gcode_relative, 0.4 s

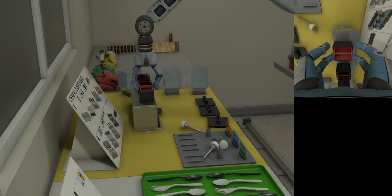R 889 -48 179, 1 0 -100, 100 0 1, 64, tips 18 -40 147, 18 40 147, -18 32 147, -18 -32 146. Base. Camera 973 1463 649, -5 -94 -33, -100 7 -4

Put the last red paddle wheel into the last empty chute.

G91 G1 X0.0 Y0.0 Z-4.4
M100 (middle) 0.0 10.9 1.5
M100 (ring) 0.0 -10.8 1.4
